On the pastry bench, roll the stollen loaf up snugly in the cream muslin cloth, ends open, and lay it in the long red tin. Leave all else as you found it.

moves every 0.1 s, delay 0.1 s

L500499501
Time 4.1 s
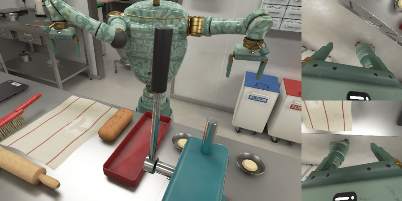C533 R397591487500600500401500516110e461572492 L597594439500600500401500516110e627557503

R500500501 B501499499
B503497496
L499500500 B507495493
B510492489
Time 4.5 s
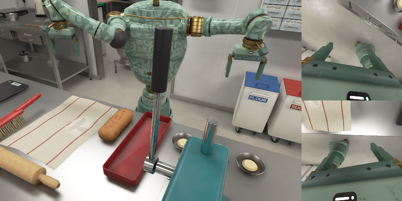C533 R395591488500600500401500517110e458572491 L595594438500600500401500517110e625557500

L499500499 B513489485
R499500500 B516487482
B519485480
B521483477
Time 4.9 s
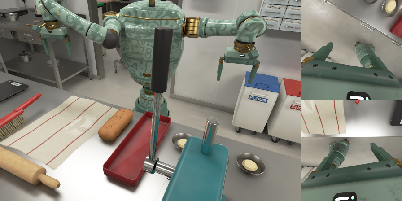C533 R384591488500600500402500522110e448572488 L581594428500600500402500522110e615557489

B523482475
B524480473
B525479472
B525480473
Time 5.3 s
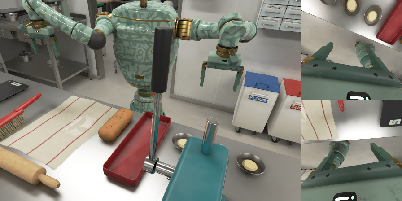C533 R368592489500600500404500529110e431572485 L559594414500600500404500529110e598557472

B525480473
B525480473
B524480474
B522482476
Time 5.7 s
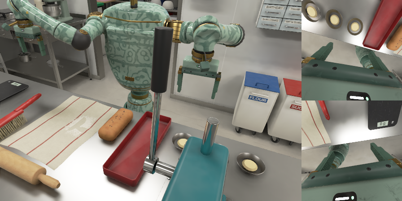C533 R351592492500600500407500537110e414572482 L536594401500600500407500537110e579557456

B520484478
B517486481
B514488484
B512491487
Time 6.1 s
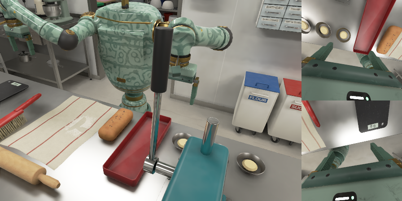C533 R339592495500600500409500542110e402572481 L519594394500600500409500542110e565557446

B509494491
B505496495
hold
hold
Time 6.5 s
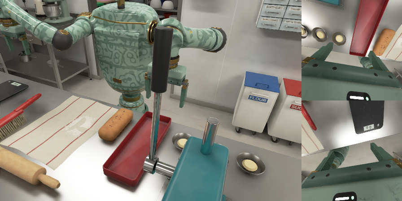C533 R335592495500600500410500544110e398572481 L513594391500600500410500544110e560557443

hold
hold
hold
hold
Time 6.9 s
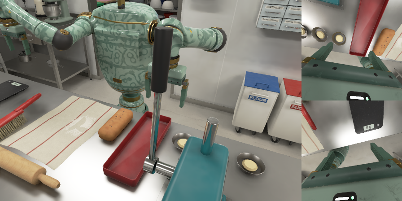C533 R336592495500600500410500544110e398572481 L513594391500600500410500544110e560557443

R503495508503500499500 L494503504
R505490517507500497496 L487508508
R509483528512500495500 L478514513
R512476538517500492491 L469519517
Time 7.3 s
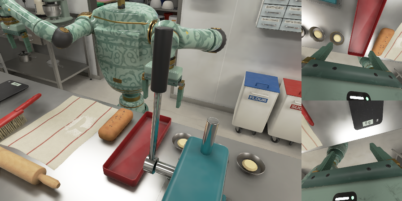C533 R338588502504599510410499544106e398568481 L508597394500600500410500544110e560557442

R516469549521500490500 L461524521
R518464557525500489486 L457527523
R520461561527499488500 L455528525
R520459561528499488486e491495502 L454528525500500501497
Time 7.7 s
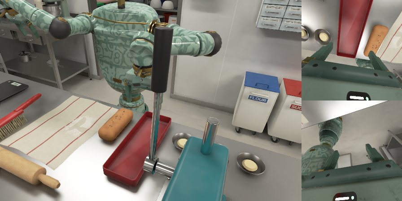C533 R345574525518589542410499543083e397558482 L490608404501600500410501544110e553560438

R519457562528500488500 L454528525
R520457561528500487486e479521501 L455527525
R528456553526501484500e472534503 L460524522
R538457540522504480486e472538505 L466521518
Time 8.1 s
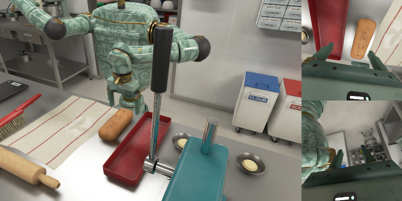C533 R355556549533562571409500542055e389565483 L471620413500600500410501543107e541563432

R552465512511509477500e486527503 L476515513
R561475485499513475495e501515500 L485509509
R565481468492515474500e510512498 L493504505
R563486462489516476497e508519499 L498501501500500500500
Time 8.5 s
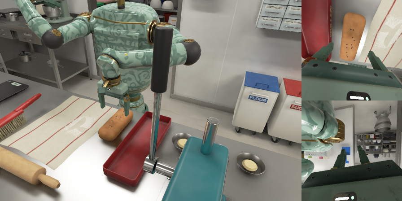C533 R379544546562543565422529555036e388573483 L464625417500600500410500543107e534565430

R559495459488516480500e496537505
R553505458486515485500e474555517
R541524457485511495500e445568538
R528544458485508505497e421565562
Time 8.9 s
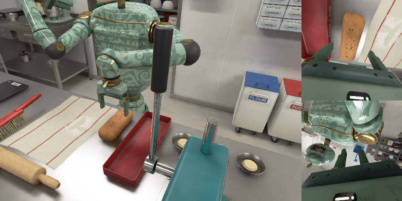C533 R402546528581540543441555559033e378593490 L464625417500600500410500543107e534565430

R517556460486505512500e412541578
R512561462487504516500e420511580
R509564464487503518500e436489570
R505565465487503519500e455478553
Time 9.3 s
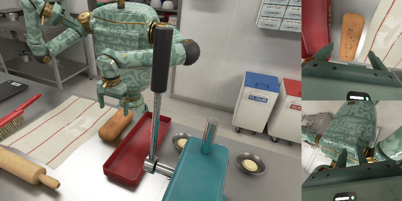C533 R407572511571564530432552552030e347601521 L464625417500600500410500543107e534565430

R500565467488502521500e472479534
R495566469489502523500e485485519
R492567471489502524500e493491509
R489566472490502525500e496494503
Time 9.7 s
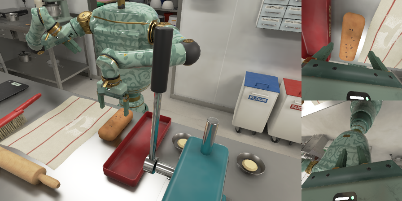C533 R406599497547586517419536546030e339595530 L464625417500600500410500543107e534565430

R487565473491501526500e500497497
R486562475491501525500e502497494
R488555478491501523500e502495492
R490545482493501519500e502492490
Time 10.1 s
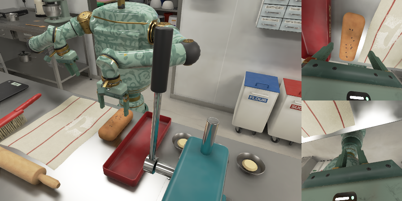C533 R400625486515599505411511545030e340593528 L464625417500600500410500543107e534565430

R493532487495500514500e502492490
R495521492496500509500e502496493
R498510497
R499503500 L500499501
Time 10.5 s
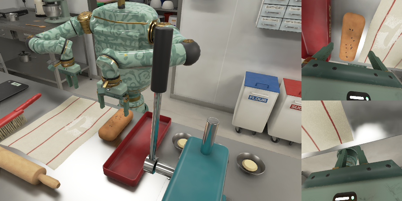C533 R398635482500600500411500545030e340592525 L464625417500600500410500543107e534565430

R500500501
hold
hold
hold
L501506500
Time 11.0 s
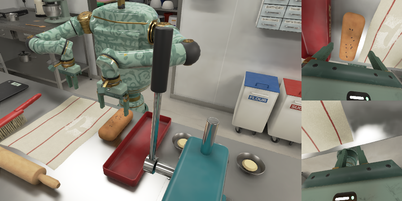C533 R398635482500600500411500545030e340592525 L464625417500600500410500543107e534565430

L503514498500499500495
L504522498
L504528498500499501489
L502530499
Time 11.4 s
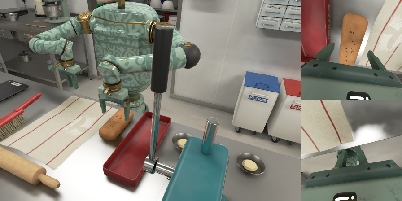C533 R398635482500600500411500545030e340592525 L465634416500600500409500542096e535570430

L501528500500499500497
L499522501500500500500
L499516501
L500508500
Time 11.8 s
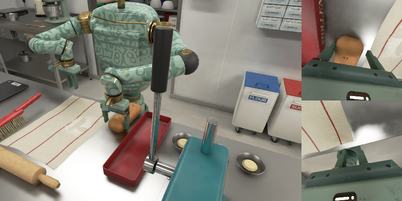C533 R398635482500600500411500545030e340592525 L465644416500600500409500542093e534576431

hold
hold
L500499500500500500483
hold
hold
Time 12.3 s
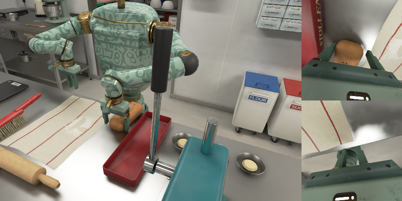C533 R398635482500600500411500545030e340592525 L465644416500600500409500542080e534576431

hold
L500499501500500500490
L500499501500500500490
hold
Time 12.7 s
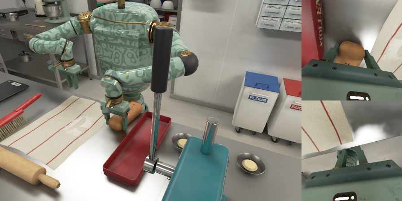C533 R398635482500600500411500545030e340592525 L465644416501600500409500542071e534576431

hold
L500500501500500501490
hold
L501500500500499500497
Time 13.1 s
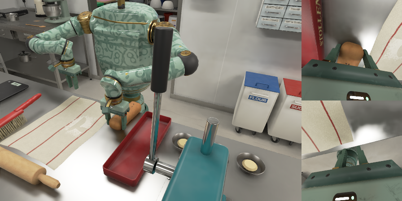C533 R398635482500600500411500545030e340592525 L465644416500600500409500542063e534576431

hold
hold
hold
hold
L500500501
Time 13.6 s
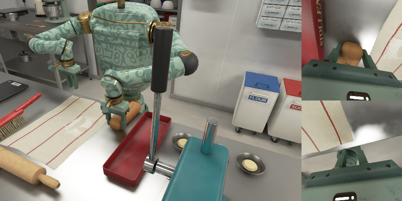C533 R398635482500600500411500545030e340592525 L465644416500600500409500542063e534576431

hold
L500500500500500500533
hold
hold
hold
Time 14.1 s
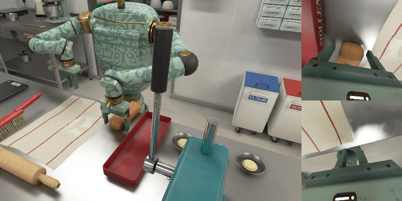C533 R398635482500600500411500545030e340592525 L465644416501600500409500542096e534576431

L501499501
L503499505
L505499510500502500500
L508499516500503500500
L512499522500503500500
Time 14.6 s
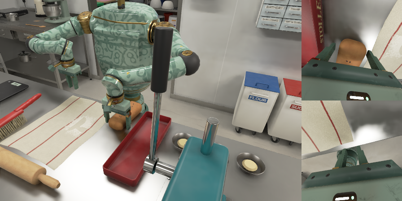C533 R398635482500600500411500545030e340592525 L467644420501600500410500544096e537576431

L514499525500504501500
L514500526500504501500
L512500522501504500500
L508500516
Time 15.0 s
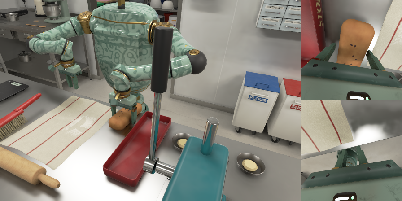C533 R398635482500600500411501545030e340592525 L473644430499600500413500549096e544576433

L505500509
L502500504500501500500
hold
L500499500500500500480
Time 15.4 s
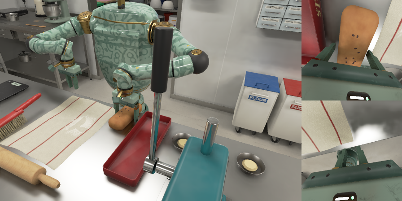C533 R398635482500600500411500545030e340592525 L474644432500600500413500550096e545576434

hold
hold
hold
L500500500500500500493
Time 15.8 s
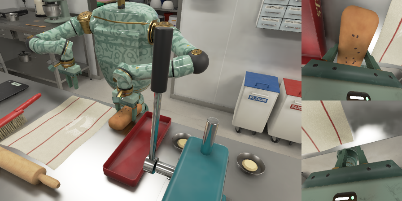C533 R398635482500600500411500545030e340592525 L474644432500600500413500550076e545576434

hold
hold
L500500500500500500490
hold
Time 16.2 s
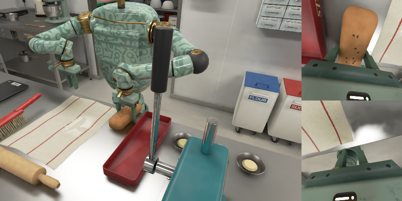C533 R398635482500600500411500545030e340592525 L474644432500600500413500549066e545575434

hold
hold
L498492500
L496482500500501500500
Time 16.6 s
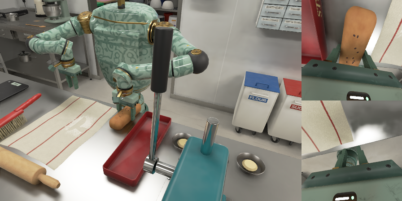C533 R398635482500600500411500545030e340592525 L474643432500600500413500550062e544575434

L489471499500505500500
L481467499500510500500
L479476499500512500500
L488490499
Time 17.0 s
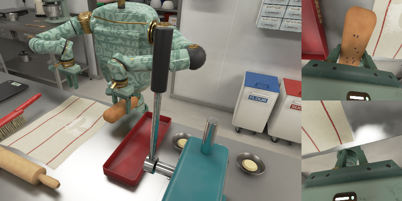C533 R398635482500600500411500545030e340592525 L467632432500600500420500560062e539569431

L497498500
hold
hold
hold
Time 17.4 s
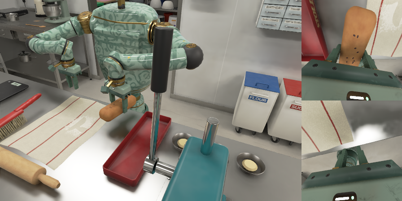C533 R398635482500600500411500545030e340592525 L466632431500600500421500561062e538569431

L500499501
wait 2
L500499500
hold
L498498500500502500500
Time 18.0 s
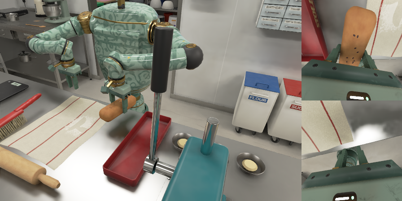C533 R398635482500600500411500545030e340592525 L466632431500600500421500561062e538569431

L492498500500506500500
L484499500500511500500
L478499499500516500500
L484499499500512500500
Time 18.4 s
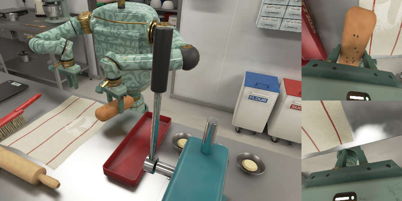C533 R398635482500600500411500545030e340592525 L460633431501600500431500572062e531570430

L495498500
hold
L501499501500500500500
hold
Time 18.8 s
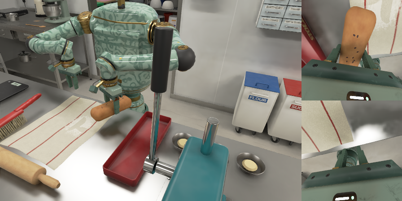C533 R398635482500600500411500545030e340592525 L459633431501600501434500575062e530571429

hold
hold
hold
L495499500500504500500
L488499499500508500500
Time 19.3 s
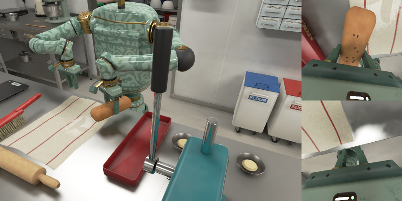C533 R398635482500600500411500545030e340592525 L459633431501600501434500575062e529571429

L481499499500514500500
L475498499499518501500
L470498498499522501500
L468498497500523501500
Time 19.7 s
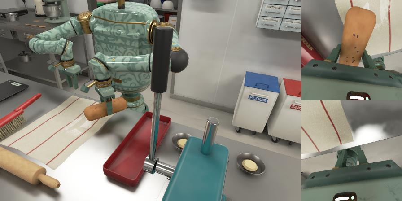C533 R398635482500600500411500545030e340592525 L450633430501600500453500588062e519573428

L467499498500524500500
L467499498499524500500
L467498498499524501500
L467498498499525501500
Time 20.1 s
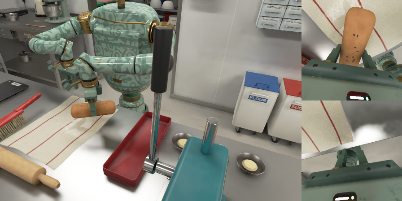C533 R398635482500600500411500545030e340592525 L436633429501600501487500599062e505576429

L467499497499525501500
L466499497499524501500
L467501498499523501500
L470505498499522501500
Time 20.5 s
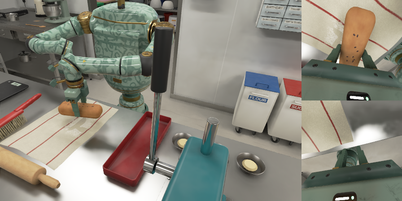C533 R398635482500600500411500545030e340592525 L421634428501600500523500597062e491579433

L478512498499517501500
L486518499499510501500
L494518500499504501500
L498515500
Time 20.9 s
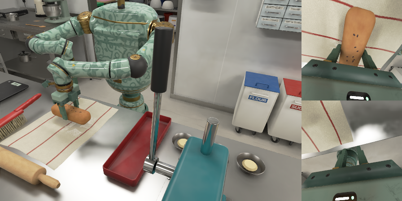C533 R398635482500600500411500545030e340592525 L413640427500600500543500590062e484585437

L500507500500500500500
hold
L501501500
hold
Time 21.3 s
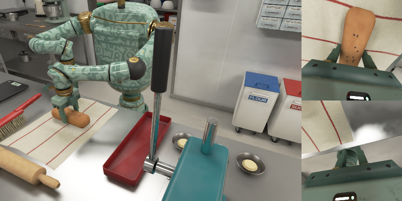C533 R398635482500600500411500545030e340592525 L413643427500600500544500590062e484586437

L501501500500500500529
hold
L501498501
L501490501
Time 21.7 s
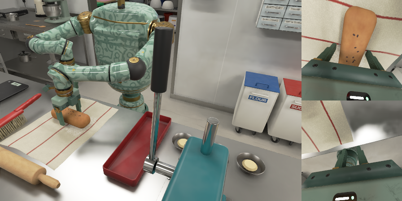C533 R398635482500600500411500545030e340592525 L413643427500600500544500590091e484586437

L501480501
L503470502500497500500
L508464504500492500500
L519473509500482500497
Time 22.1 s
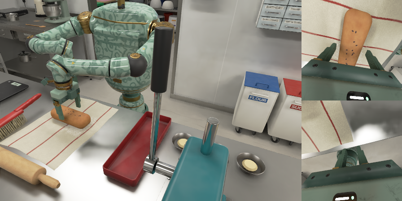C533 R398635482500600500411501545030e340592525 L414632428500600500539500592091e486579435

L529488515500473500500
L534497518501468499489
L535499518501466499476
L535500518501466500500
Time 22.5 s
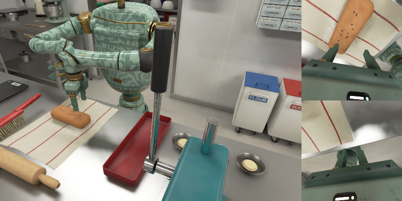C533 R398635482501600500411501545030e340592525 L427628434499600499496501600064e499572430

L535502519501466500489
L535504519502466499500
L535506518502466499491e528494498
L534509518501467499500e527497499
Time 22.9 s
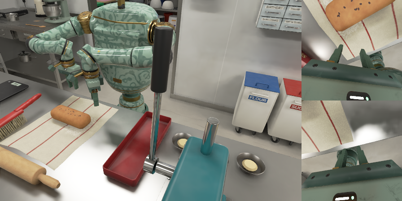C533 R398635482501600500411501545030e340592525 L441630442499600499449500586044e512568428

L534511518501467500493e528498500
L532512517501469500500e525498501
L529511516501472499493e522499501
L522509512501479499500
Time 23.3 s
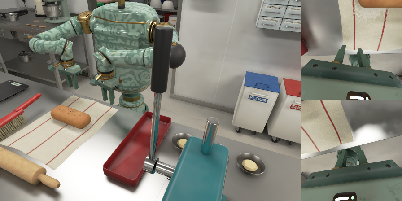C533 R398635482500600500411501545030e340592525 L455635449499600499416500555030e523567428

L514506507500486500500
L507503504500493500500
hold
hold
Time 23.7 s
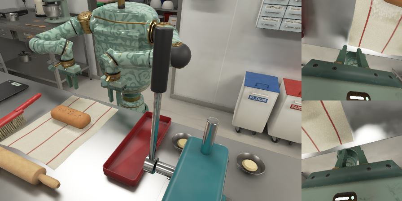C533 R398635482500600500411500545030e340592525 L458636451499600499410500543030e526568429

hold
R501506497 L499506502
R503513493 L497512504
R504519491500499500500e504502493 L496518504501500499500
R503521491 L497520504
